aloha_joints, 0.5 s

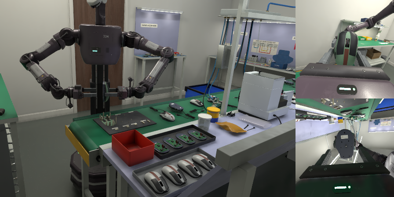R joints 30 54 -57 96 -29 49 35, 437 -53 207, 0 100 0, -100 0 0, 90. L joints 70 52 -118 97 25 45 -114, 437 19 207, 1 -100 0, -100 -1 1, 75. Torso joints 778. Base. Camera 1830 -71 642, -92 23 -32, 23 97 6
[1.218, 0.902, -2.060, 1.699, 0.432, 0.783, -1.994, 0.68, 0.517, 0.947, -0.988, 1.681, -0.512, 0.857, 0.608, 0.82, 0.778, 0.000, 0.000, 0.000]

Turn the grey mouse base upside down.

[1.218, 0.903, -2.060, 1.700, 0.432, 0.784, -1.994, 0.62, 0.509, 0.924, -0.983, 1.702, -0.503, 0.806, 0.624, 0.82, 0.778, 0.000, 0.000, 0.000]
